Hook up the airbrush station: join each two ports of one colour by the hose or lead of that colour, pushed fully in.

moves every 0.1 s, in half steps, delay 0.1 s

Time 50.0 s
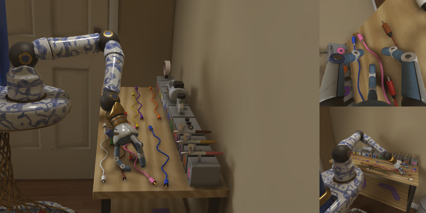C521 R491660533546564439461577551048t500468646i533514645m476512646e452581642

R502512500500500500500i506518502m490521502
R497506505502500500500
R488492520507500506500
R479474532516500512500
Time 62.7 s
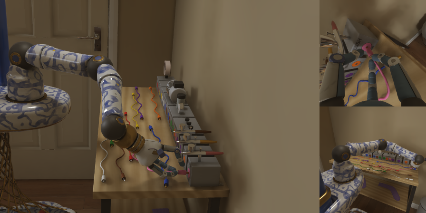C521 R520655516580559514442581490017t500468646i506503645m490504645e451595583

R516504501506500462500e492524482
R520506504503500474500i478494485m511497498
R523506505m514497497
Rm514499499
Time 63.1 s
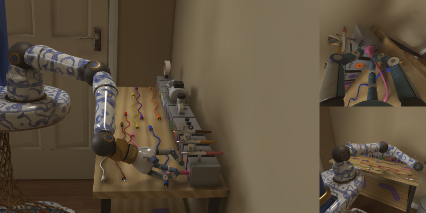C521 R521656515591539515461592493017t500468646i505504645m490504645e449599579

R521502508501498496500m514500499
Ri478493485m514500499
Ri478492485m515499497
R523504507
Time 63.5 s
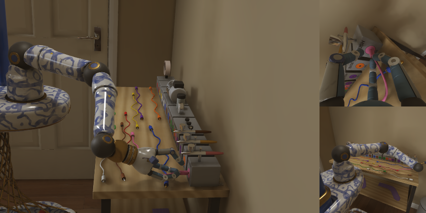C521 R521655515591538515462592494017t500468646i507505646m492505646e449599578

hold
R523504507
R515504507
R505504505
R501504504i495497496m504496496
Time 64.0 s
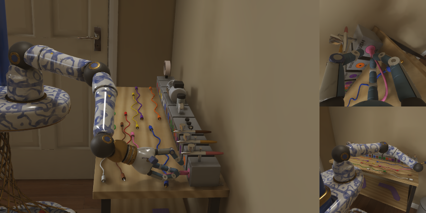C521 R521655515591538516463593494017t500468646i508504647m493505647e449599579

R497504503i490496493m505495494
Ri486495490m505495494
Ri483495489m505498497
Ri480495488m505499499
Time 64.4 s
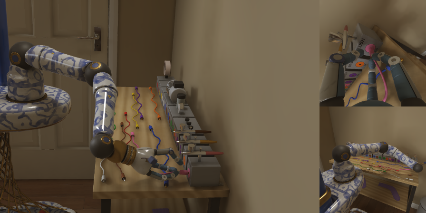C521 R520656516591537516463593494016t500468646i507502645m492502645e450599579

Ri479496487m505500499
Ri491500493m497504502
Ri499504496
Ri505506498
Ri504502500
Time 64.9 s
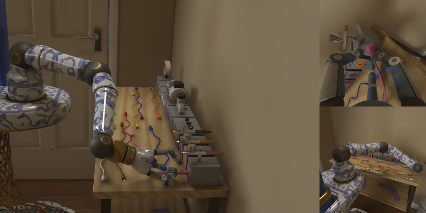C521 R520655516591537516463593494019t500468646i507504644m488505646e449599579

Ri504501503
hold
Ri501500502
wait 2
Ri500500501
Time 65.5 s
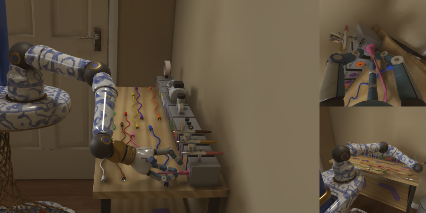C521 R520656516591537516463593494024t500468646i512507647m488506647e449599579

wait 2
R500498500498502512500
R502496500497506524500
R504494501496508530500
R504494499495506532500
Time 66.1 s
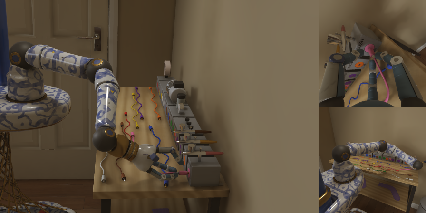C521 R520655516587547513453588493024t500468646i512507647m488507647e451597581

R504492499496506528500
R502494498495506523500
R502498500497504514500
Rt500496501
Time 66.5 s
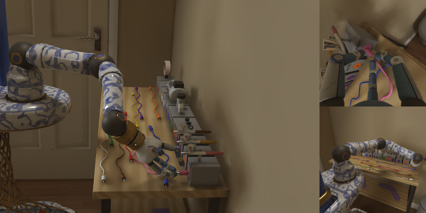C521 R520654515577563508437577493022t500471646i512507647m488507647e452593586

R506502501t500494502
Rt500492502
Rt500491502
Rt500491501
hold
R507502506500498500500t500505500i506503500m494504500
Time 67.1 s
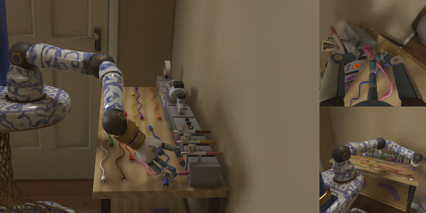C521 R520654515577564507437577494025t500467647i512507647m488506647e453593587

R507506506501498488500t500511500
R507512508501498474500t500503499i495497498m505498498
R502516502503500468500t500506496i484491493m516491493
R500516500504500464500t500505500i503502500m497502500
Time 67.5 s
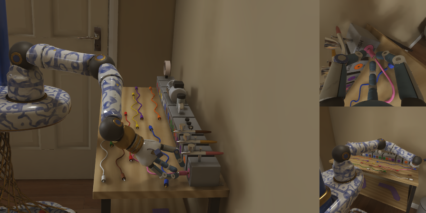C521 R521655516584553509447585494021t500474646i513507646m487507646e452594586

R502516500503500466500t500505501
R502514502504500470500i511507503m489507503
R500510502502500482500i505503501m495503501
Ri501501500m499501500
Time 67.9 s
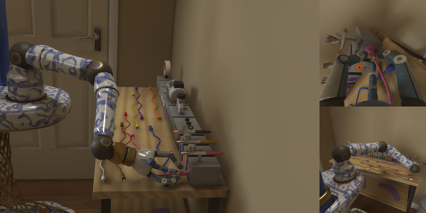C521 R521657516594532510468595497026t500479647i518510647m482510647e451599582

R500502500
hold
hold
R500506500t500505500i496497500m504497500
R498508500
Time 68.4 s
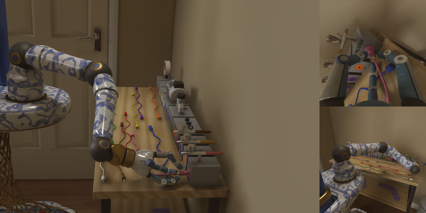C521 R521657516595531509469595497026t500479647i518511646m482511647e450600581

Rt500505500i496497500m504497500
Rt500505500i495498500m504497500
Rt500504500i495498500m504498500
Rt500511495i486493493m513493493
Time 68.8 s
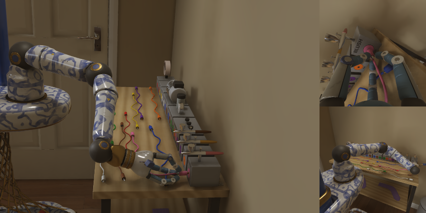C521 R521658516595531509469595497013t500486647i513507647m487507647e450600581

R502500500t500509495i489494493
R504498501t500505498i495497497m506497497
R504498501m506497497
R506498501t500503499i494497497m507496496
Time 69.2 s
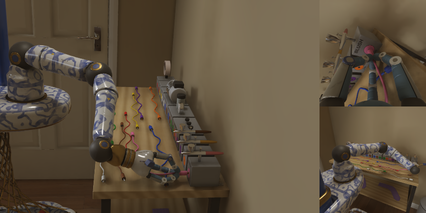C521 R521657516595531509469595497003t500492644i509505645m490505645e450600581

R512498501t500504498i492496496m509495495
R518500502t500504498m510495495
R522500503t500505498i491495495m510494495
R525502505t500505498i490494494m511493494
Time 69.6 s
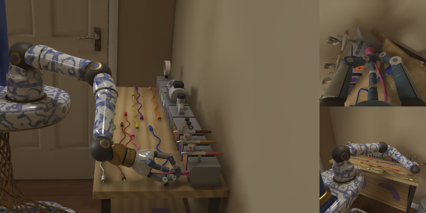C521 R522656515595531509469595497002t500493644i508505645m491506645e450600581

R529502506t500506497i488493493m512492493
R535502507t500506497i487492492m513491492
R539502508t500506497i486491492m514490492
R542502507t500506497i486491491m515489491
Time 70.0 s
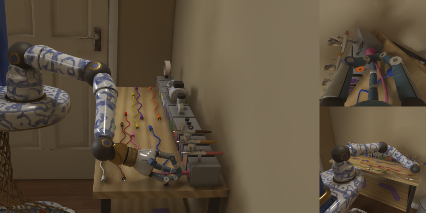C521 R524656516594532509468595497002t500495642i508506645m491508645e450600581

Rt500507497i485490490m516488490
R534502505t500507496i484489489m517487489
R520506504t500507496i483488488m518486488
R505508503t500508495i482487487m519485487
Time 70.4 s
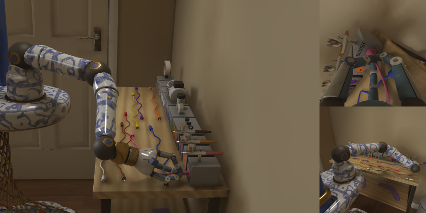C521 R524656516594532509468595497002t500496642i508507645m491509645e450600581

R498508502500498498500t500509495i481487487m520485487
R494506501t500511494i480488486m521486486
R496504501t500512493i479488485m522486485
Rt500514492i478489484m523486483
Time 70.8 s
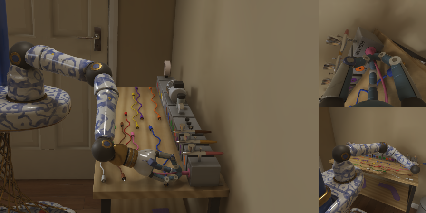C521 R523657516595531510469595497001t500494644i508503645m491506645e450600581

Rt500511493i482491487m519488486
Rt500509495i485493490m516490489
Rt500494499i503502499m498501499
Rt500481497i510506499m493504499
Rt500483495i513509499m491506500
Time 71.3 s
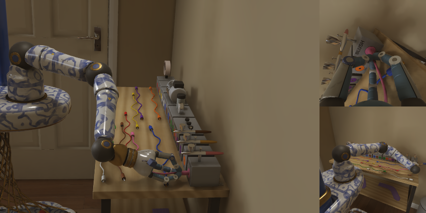C521 R523657516595531510469595497005t500491643i510502644m490506645e450600581

Rt500477500i508506501m494504501
Rt500488504i499501502m501500501
Rt500494505i494498502m504497501
Rt500500504i494497502m504497501
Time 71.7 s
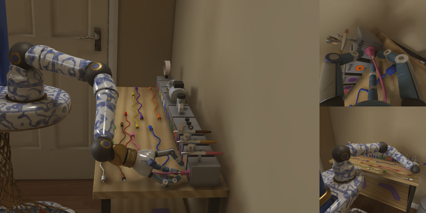C521 R522657516594531510469595497031t500467643i517509645m485510646e450600581

Rt500501502i496498501
Rm502499500
hold
Ri499500500
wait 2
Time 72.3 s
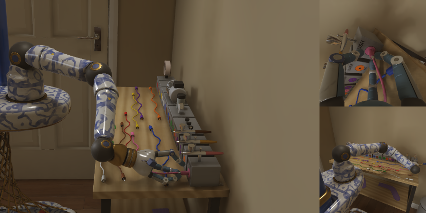C521 R523657516594531510469595497024t500468646i512507646m488507646e450600580

R498498500500500510500
R496494499498500520500
R498492502497500526500
R498494500498500528500
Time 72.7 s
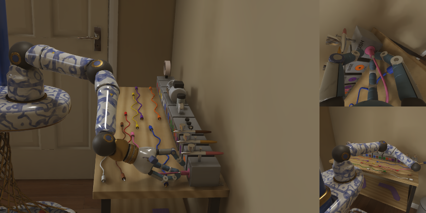C521 R522656516591540510460592496024t500468646i512507646m488507646e451598582

R496492499498500530500
R496490499496500530500
R496494499497502524500
R500494500498500520500t500498501
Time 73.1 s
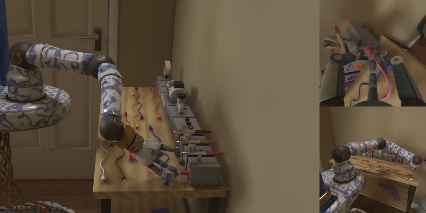C521 R521654516580559509442581494022t500470646i512507646m488507646e452593586

Rt500496502
R506500501499500504500t500494502
Rt500491502
Rt500490501
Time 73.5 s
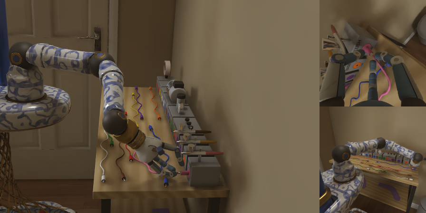C521 R520654516577564508436577493022t500470647i512507646m488507646e453592587

Rt500489501
Rt500489500
hold
R505494503
